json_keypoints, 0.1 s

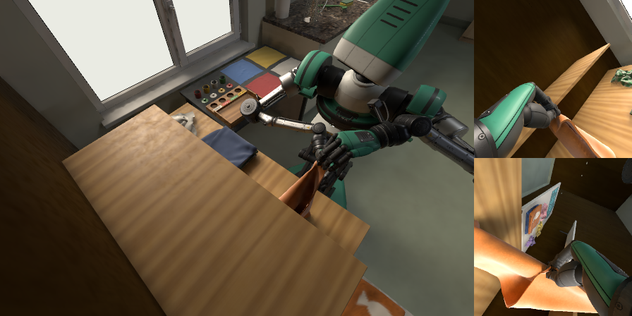R 439 57 230, 95 -4 -32, 5 100 1, 0, tips 15 39 125, 21 49 125, 5 51 125, -12 47 122, -28 49 110. L 481 47 446, 45 -36 -82, -65 50 -58, 0, tips 12 -48 122, 21 -45 124, 5 -53 127, -12 -47 122, -28 -49 109. Base. Camera 879 112 949, -41 -41 -81, -65 76 -6
{"right": {"points": [325.2, 62.1, 269.0, 438.2, 47.5, 230.0, 439.2, 67.4, 230.3], "thumb": [15.1, 39.5, 125.1], "index": [21.1, 49.2, 125.3], "middle": [4.9, 50.8, 125.5], "ring": [-12.5, 47.0, 121.8], "little": [-27.7, 48.5, 109.6]}, "left": {"points": [426.4, 89.9, 544.0, 474.5, 51.9, 440.3, 487.4, 41.9, 451.9], "thumb": [12.4, -47.5, 122.2], "index": [21.0, -44.8, 123.7], "middle": [5.0, -52.5, 127.0], "ring": [-12.5, -47.2, 121.8], "little": [-27.8, -49.0, 109.0]}, "base": [0.0, 0.0, 0.000]}

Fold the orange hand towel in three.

{"right": {"points": [325.2, 62.1, 269.0, 438.2, 47.5, 230.1, 439.1, 67.5, 230.4], "thumb": [21.6, 86.2, 95.7], "index": [18.0, 22.7, 110.8], "middle": [5.0, 37.8, 117.7], "ring": [-12.4, 46.6, 121.7]}, "left": {"points": [426.4, 89.9, 544.1, 474.4, 51.9, 440.5, 487.3, 41.9, 452.1], "thumb": [21.6, -84.4, 97.8], "index": [17.8, -23.3, 111.2], "middle": [4.9, -36.0, 117.6], "ring": [-12.5, -47.1, 121.8]}}
